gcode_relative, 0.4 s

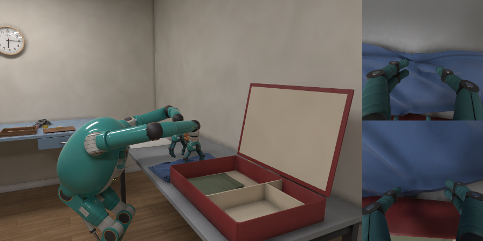R 586 4 58, 0 0 -100, 72 69 0, 89, tips 0 -54 146, 12 53 147, -12 53 147. L 461 163 66, 0 0 -100, 71 71 1, 55, tips 0 37 146, 12 -36 147, -12 -36 147. Base. Camera 778 -1497 608, -17 97 -18, 98 18 0

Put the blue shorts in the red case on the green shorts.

T1 G91 G1 X-2.7 Y3.1 Z-12.7 A0.0 B0.0 C0.0 S89.9
T2 G91 G1 X-2.4 Y2.8 Z-13.1 A0.0 B0.0 C2.1 S55.2
